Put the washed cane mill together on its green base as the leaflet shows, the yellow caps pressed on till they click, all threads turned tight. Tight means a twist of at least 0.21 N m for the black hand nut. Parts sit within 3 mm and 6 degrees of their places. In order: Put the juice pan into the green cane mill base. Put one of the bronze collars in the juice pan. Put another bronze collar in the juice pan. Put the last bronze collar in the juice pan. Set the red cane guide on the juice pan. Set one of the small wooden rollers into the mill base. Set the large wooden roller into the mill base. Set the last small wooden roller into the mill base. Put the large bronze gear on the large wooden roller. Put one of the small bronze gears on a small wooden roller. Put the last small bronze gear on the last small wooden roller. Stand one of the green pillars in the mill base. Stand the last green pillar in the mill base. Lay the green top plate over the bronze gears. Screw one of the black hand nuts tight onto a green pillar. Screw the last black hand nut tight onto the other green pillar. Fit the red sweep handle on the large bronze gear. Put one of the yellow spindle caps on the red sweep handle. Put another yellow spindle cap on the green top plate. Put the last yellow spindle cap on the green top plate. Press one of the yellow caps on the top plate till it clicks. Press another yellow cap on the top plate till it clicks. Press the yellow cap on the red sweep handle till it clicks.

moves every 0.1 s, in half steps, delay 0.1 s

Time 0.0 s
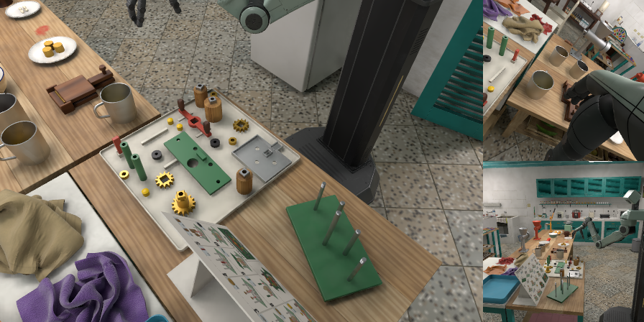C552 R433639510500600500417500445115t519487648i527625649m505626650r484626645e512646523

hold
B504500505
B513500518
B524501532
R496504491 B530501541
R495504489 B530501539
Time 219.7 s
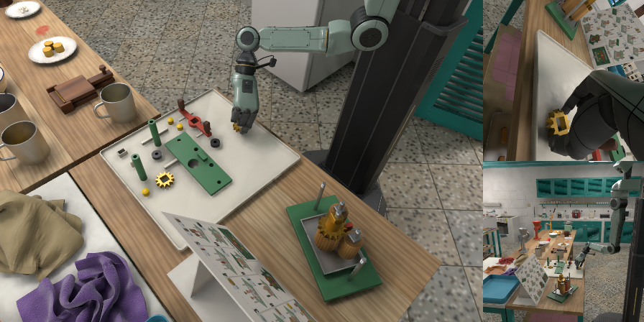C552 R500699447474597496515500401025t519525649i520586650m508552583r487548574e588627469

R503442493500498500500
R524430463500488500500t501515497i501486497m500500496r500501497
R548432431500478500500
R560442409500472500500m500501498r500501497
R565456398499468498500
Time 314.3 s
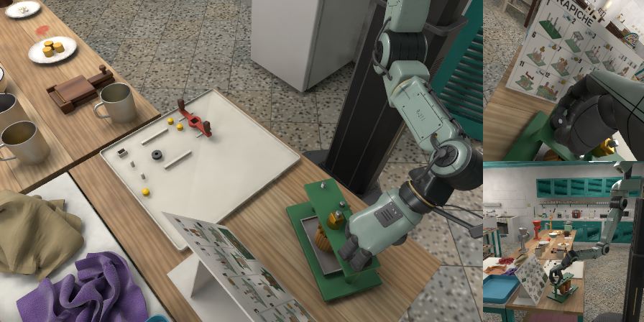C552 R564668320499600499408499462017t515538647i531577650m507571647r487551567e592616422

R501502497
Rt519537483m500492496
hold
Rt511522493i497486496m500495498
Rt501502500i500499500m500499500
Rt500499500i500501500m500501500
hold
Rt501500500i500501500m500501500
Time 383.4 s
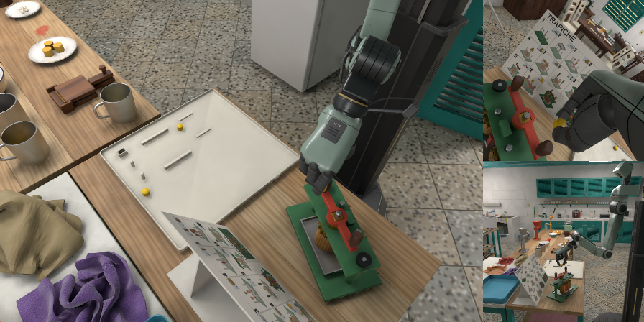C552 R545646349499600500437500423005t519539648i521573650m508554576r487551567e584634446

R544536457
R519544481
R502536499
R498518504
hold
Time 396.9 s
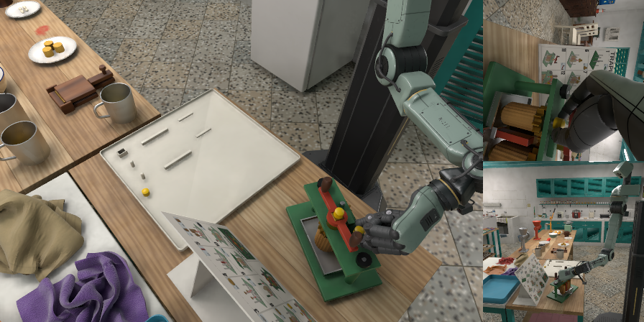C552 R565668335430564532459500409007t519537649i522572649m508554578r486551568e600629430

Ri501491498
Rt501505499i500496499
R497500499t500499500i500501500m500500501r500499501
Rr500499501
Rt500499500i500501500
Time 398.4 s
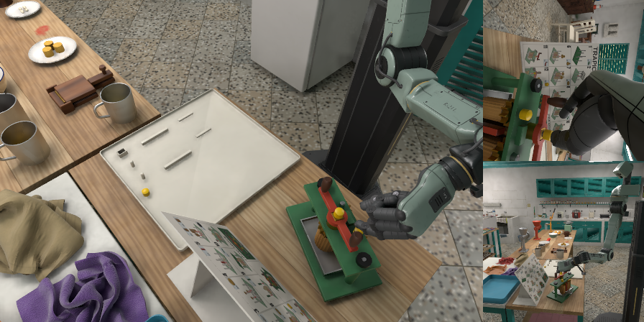C552 R562650336434567533455500411014t519532649i520579650m508552583r486549575e598628428

R395526537481542474500m500500503
R394530538478542474500r500500501
R395530540476542475500m500500503
R394530543474542479500
R394532543472540482500m500500503
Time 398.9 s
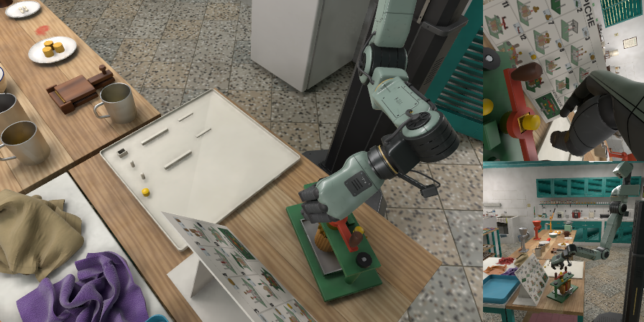C552 R536657346467587538425500434016t519531649i520581650m508552587r487549580e587629429

R397532543470540484500
R397532543469542485500
R397532543468542487500
R398534545468540492500
R401534545466540496500
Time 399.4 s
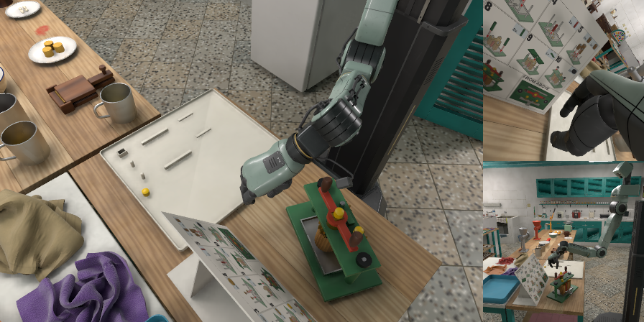C552 R508666357495598518405501468016t519531649i520581650m508552589r487549580e576630435

R402534547465542497500
R402534547466542498500
R402534544466542503500
R402534544466542506500
R404536543465542508500
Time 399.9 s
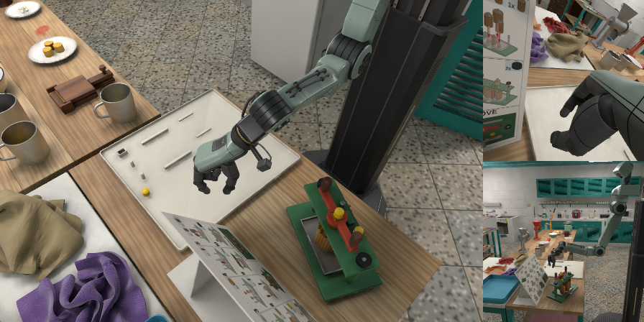C552 R481676368500599487400501508016t519531649i520581650m508552589r487549580e569630442

R406536542467542512500
R409536543468542514500
R407536541469542518500
R411536539471540519500
R420534535476536518500
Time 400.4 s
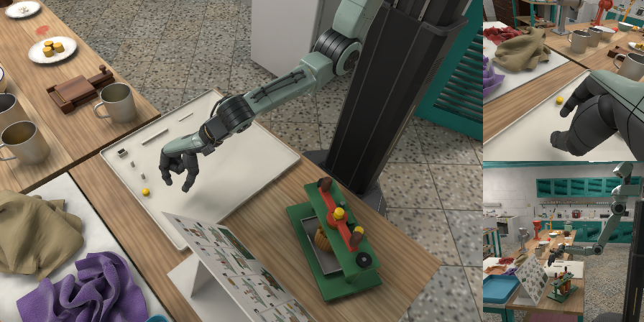C552 R454686379480589460411501546016t519531649i520581650m508552589r487549580e562629445

R430528529479532519500
R447522520484526515500
R465514513490518511500
R486506504
R497500499
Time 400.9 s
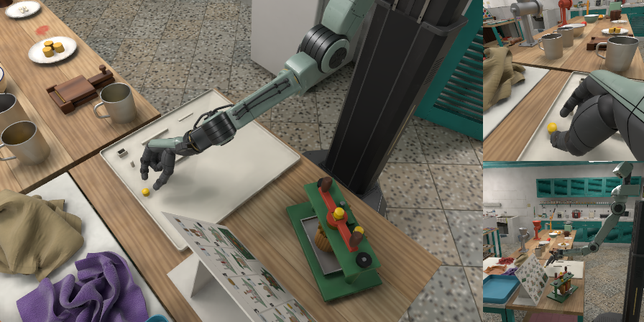C552 R436692387457577453427501568016t519531649i520581650m508552589r487549580e553625441

hold
hold
hold
hold
R502500499
hold
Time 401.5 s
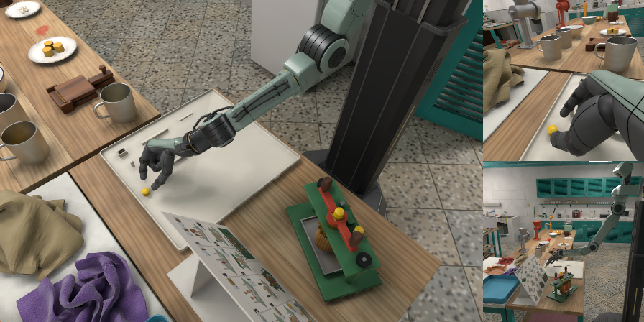C552 R435693387456577453427500569016t519531649i520581650m508552589r487549580e552624441

R502500499
hold
hold
R488510489
R479520478
R480526480
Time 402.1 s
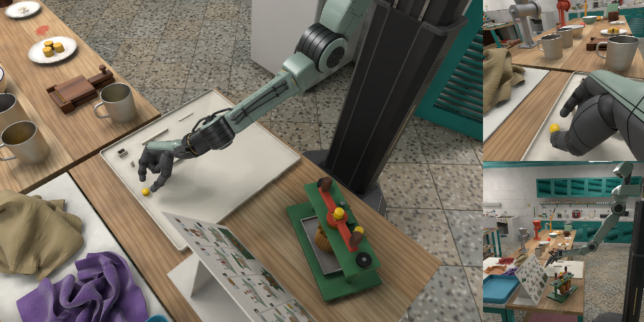C552 R434694385456576453427500569016t519531649i520581650m508552589r487549580e551623440

R490528488t500502500i500498500
R497520495t500505500i500495500
R500510500
R501504502t500505500i500495500
R501504502t500504500i500495500
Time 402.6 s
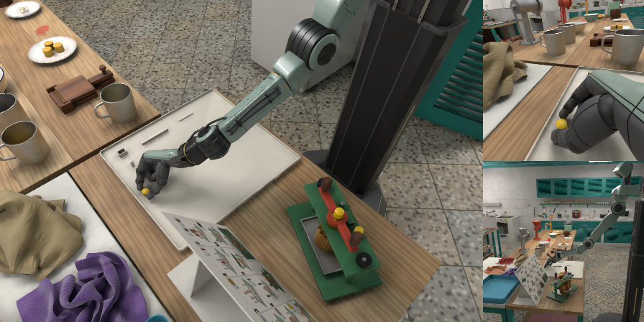C552 R432699383456576453427500569010t519536649i521577650m508552589r487549580e543617434

R500504500t500504500i501495500
Rt500502499i501497499
Rt500507498i501493498m500500498r500500498
Rt500512496i502488496m500499496r500500496
Rt500513496i502487496
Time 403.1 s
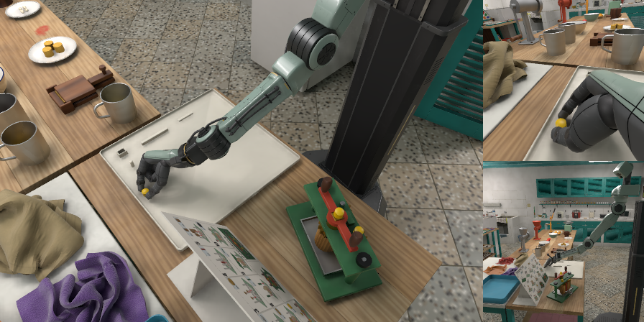C552 R432699383456576453427500569005t521538648i521573650m508552589r487549579e543617434

R500498500t500514496m500500496r500500496
R503480501m500500496r500500497
R509458499t500508498i501492497m500500496r500500497
R521452496t501504499i500495498m500500496r500500497
R544458491500498500500t501506499i500494498m500500496r500501497
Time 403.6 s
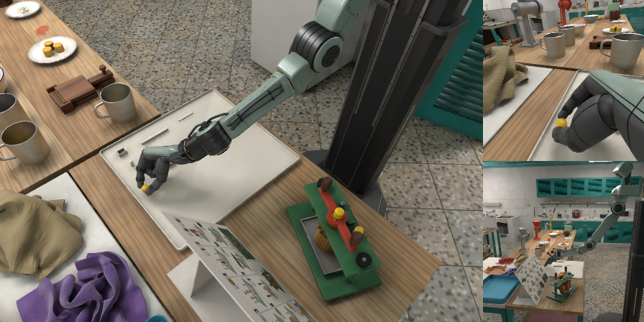C552 R433694382456577453427500569004t519539648i522573650m509552582r487549573e547620436

R562466486t501508498i501492498m500500496r500501497
R570470483500498500500t501509498i501490498m500501497r500501497
R581466481500496500500t502511497i502489497m500501498
R596458478498496501500t502512496i502488496m500501498r500501498
R608454475498496501500i502487496m500502498r499502499
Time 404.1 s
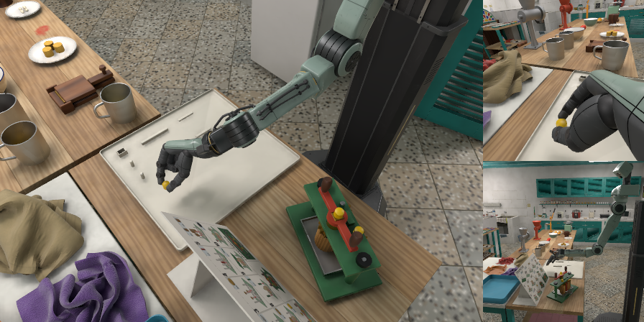C552 R452684378457577453426500567005t520539648i521573650m509553577r487550569e563629443

R616450473500494500500t502513496r499502499
R618448473500494500500
R620448472500496500500
R620448472500496500500
R620448472500494500500
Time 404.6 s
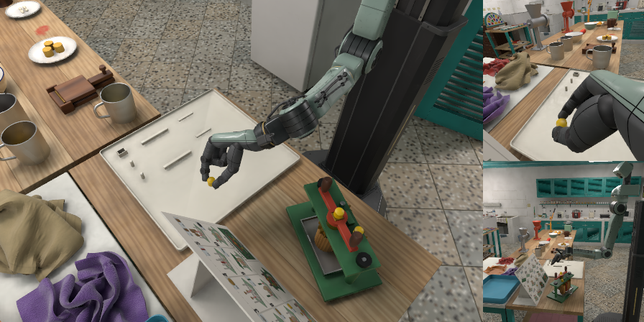C552 R484669371459577451423500564005t520539648i521573650m509555575r486552568e581635452

R620450472500494500500
R620448472
R620448472499496498500
R622448471499494498500
R620448472500494500500
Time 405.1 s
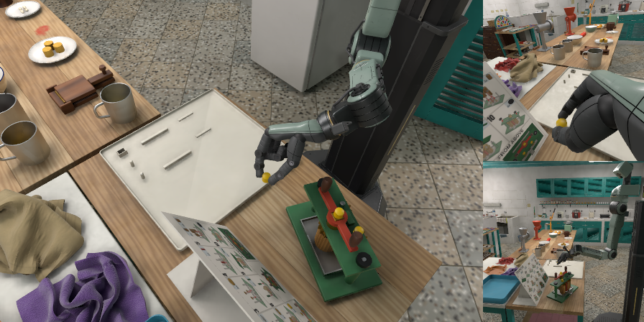C552 R518655364460576449421500561005t520539648i521573650m509555575r486552568e589636457

R619448470500494500500
R621448469501494497500
R622448471501494497500
R607480473
R580536479
